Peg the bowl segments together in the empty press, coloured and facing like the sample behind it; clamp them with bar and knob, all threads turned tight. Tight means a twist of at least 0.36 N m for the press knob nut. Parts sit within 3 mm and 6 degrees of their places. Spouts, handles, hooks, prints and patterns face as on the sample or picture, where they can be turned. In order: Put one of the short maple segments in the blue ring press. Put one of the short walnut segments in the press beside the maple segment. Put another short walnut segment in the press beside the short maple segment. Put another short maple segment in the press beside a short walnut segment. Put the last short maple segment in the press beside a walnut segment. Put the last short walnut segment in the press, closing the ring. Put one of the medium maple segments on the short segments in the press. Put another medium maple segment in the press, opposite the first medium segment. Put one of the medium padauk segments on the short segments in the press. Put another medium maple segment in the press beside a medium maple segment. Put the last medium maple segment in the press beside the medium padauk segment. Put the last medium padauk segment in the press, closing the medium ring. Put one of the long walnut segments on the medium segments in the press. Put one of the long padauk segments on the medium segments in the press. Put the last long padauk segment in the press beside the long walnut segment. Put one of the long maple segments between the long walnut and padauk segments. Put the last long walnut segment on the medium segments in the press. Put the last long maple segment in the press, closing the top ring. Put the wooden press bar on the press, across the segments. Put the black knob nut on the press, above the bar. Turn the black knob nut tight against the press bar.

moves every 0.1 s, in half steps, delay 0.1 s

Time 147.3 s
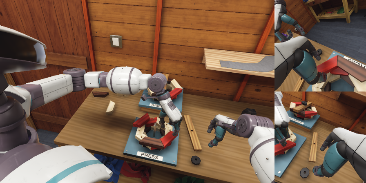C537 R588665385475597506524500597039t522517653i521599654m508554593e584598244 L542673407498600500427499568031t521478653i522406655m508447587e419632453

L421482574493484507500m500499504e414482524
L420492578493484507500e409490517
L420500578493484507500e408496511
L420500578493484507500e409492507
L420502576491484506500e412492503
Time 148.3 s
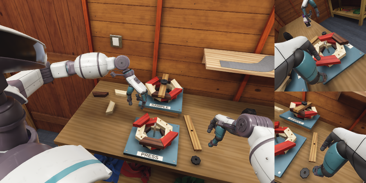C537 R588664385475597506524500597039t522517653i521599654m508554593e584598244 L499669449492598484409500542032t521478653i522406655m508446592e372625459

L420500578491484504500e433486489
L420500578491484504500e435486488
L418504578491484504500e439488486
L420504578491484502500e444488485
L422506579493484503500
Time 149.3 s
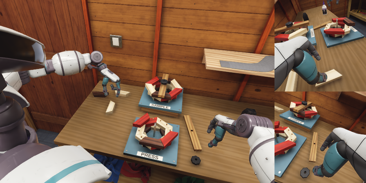C537 R588665385475597506524500597039t522517653i521599654m508554593e584598244 L460682486495594467401500515032t521478653i522406655m508446592e343623452

L495570505500500502500e509522496
L500544502e505514497
L498524498
hold
hold
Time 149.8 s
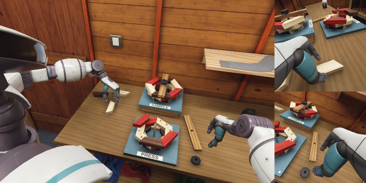C537 R588665385475597506524500597039t522517653i521599654m508554593e584599244 L459697487494594466401499515032t521478653i522406655m508446592e345629451

L500500500
hold
hold
L499510496t500498500i500502500
L498520491t500494499i500506499m500500499
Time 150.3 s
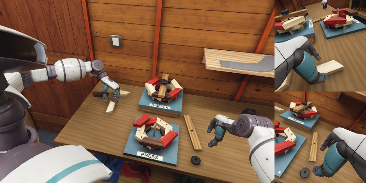C537 R588665385475597506524500597039t522517653i521599654m508554593e584598244 L459696487494594467401499515032t521478653i522406655m508446592e345628451

L498528489498498500500t500498500i500502500m500500501
L498528489m500500501
L498528489t500502500
L500524490t500501500
hold
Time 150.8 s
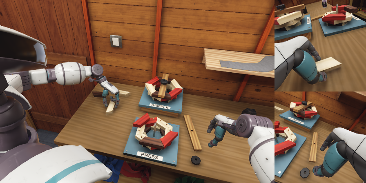C537 R588665385475597506524500597039t522517653i521599654m508554593e584598244 L458704484495594466401500514029t521476653i522408655m509446593e344631450

L500504498
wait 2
Lt500499500i500502500
L500502500t500495500i500506500
hold
Li501506500
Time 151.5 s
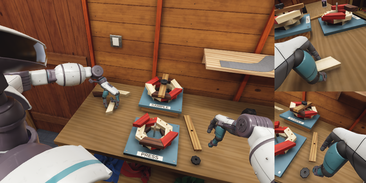C537 R588665385475597506524500597039t522517653i521599654m508554593e584598244 L458705483495594466401500514026t521475653i522410655m509446593e344632450

Lt500497500i501506500
Lt500497500i500502500
Li500505499
L500498500t501487497i502513496m500500497
L500486500t502479494i504522493m500501496
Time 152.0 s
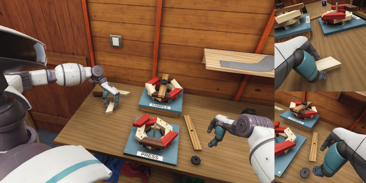C537 R588665385475597506524500597039t522517653i521599654m508554593e584598244 L458705483495594466401500514021t521471653i522415655m509446593e344632450

L500466500t502476494i504523493
L503440494t502476494m500500496
L509420483500498500500i503523493m500500496e483464503
L521412463500494500500m500500496e479462502
L535420446500490500500t503476494m500500496e482468501
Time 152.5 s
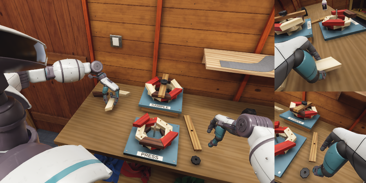C537 R588665385475597506524500597039t522517653i521599654m508554593e584598244 L459693482495594466401500514018t521470653i524417654m509446587e342627450

L546442429500486500500
L554454419500484500500m500500496
L556472411498484500500
L558484409498484498500m500499497
L558492409500482498500e511500504
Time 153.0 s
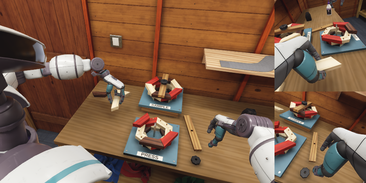C537 R588665385475597506524500597039t522517653i521599654m508554593e584598244 L472678462499594466400499501018t521470653i523417654m509446581e339622450

L558498409500482498500e517502507
L558498409498482498500m500499499e527508509
L558502407498482500500
L560498410500482500500
L558502409500484498500
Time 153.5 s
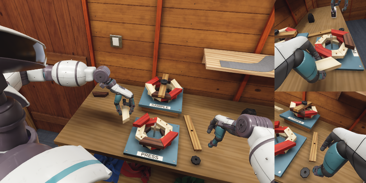C537 R588665385475597506524500597039t522517653i521599654m508554593e584598244 L488677438505594467401499484019t521470653i523417654m509444579e345624452

L555504413500484498500
L550504422500484500500
L537506444500488500500
L523508466e528516501
L509506483498496498500e512504502
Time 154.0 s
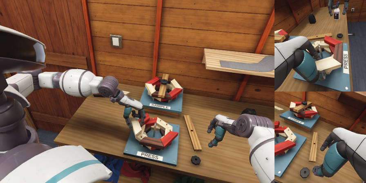C537 R588665385475597506524500597039t522517653i521599654m508554593e584598244 L502678416509594468404499470019t521470653i523417654m509444579e359633454

Le502500500
L498500500500500500500
hold
L500502500t504476494i503522494
L502508500498500502500
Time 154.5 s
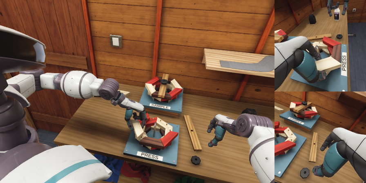C537 R588664385475597506524500597039t522517653i521599654m508554593e584598244 L503679414510594468405500469019t521470653i523417654m509444579e361633454

L504514503497500504500
L504518503499500504500
L504520503
L504518501
L506516501
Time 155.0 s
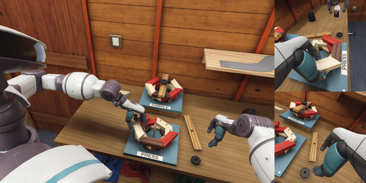C537 R588665385475597506524500597039t522517653i521599654m508554593e584598244 L504683414508594467405497469019t522470653i523416655m509444579e362635454

L506512501
L504508501
L502506500
L502506500
L500506500
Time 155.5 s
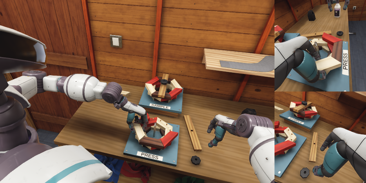C537 R588665385475597506524500597039t522517653i521599654m508554593e584598244 L505686415508594467405497469019t522470653i523416655m509444579e363636454

L500508500
L500512500
L500516500
L500514500
L498512500
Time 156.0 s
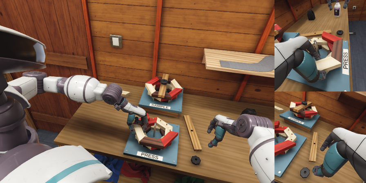C537 R588665385475597506524500597039t522517653i521599654m508554593e584598244 L505688415508594467405497469019t522470653i523417655m509444579e363638453

hold
hold
hold
hold
Lt502482496i503517496
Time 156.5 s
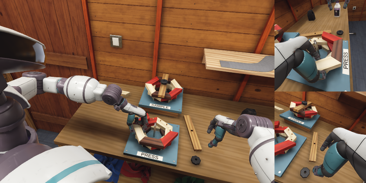C537 R588665385475597506524500597039t522517653i521599654m508554593e584598244 L505688415509594468405498469019t523470653i523417655m509444579e363638453

L500510500t501494499i501506499
L500506500t500501500i499500500
L500504500i499499500
L500502500
L498498500t500501500i500499500
L498484500t500502500i500497500
L497468506500498502500t500507500i499492500m500501504
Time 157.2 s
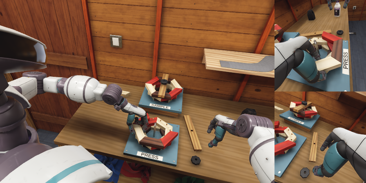C537 R588665385475597506524500597039t522517653i521599654m508554593e584598244 L505688415508594467405498469023t522472653i522414655m509444579e363638453

L481454525500492502500i499490500m500500507
L462454548500484500500t499504500i499494500m500500507
L444470569500476500500m500500508e426462492
L434490581500472500500i500501500m500501506e415462486
L430502588500472498500m500501505
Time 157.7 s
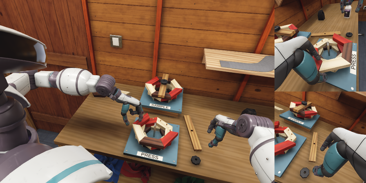C537 R588665385475597506524500597039t522517653i521599654m508554593e584598244 L496678426512594469410497456033t521478653i521405655m509445589e354631453

L430510588500472500500m500500503
L432514589500470500500
L434514587500470500500
L432516587500470500500
L432514587502470500500e443466477
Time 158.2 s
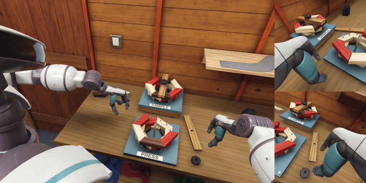C537 R588665385475597506524500597039t522517653i521599654m508554593e584598244 L478681451521594473426498433032t521478653i521406655m509446593e332623447

L430514586502470500500
L432514587502472500500
L432516587502472500500
L432514589502470500500
L432514587502470500500
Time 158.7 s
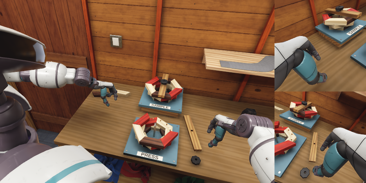C537 R588665385475597506524500597039t522517653i521599654m508554593e584598244 L460684475528594481447499415032t521478653i521406655m509446593e319616441

L433516585502470500500
L434516587502470500500
L434514587502470500500
L432518587502470500500
L435520585502470500500
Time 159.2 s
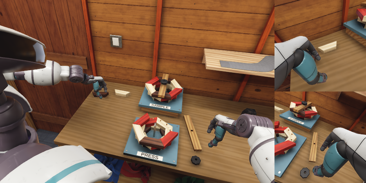C537 R588665385475597506524500597039t522517653i521599654m508554593e584598244 L441688500532594490472499404032t521478653i521406655m509446593e312612436

L438524580502472500500e498496500
L446526571502476500500
L462528552502482500500
L480524529502490500500
L492516511
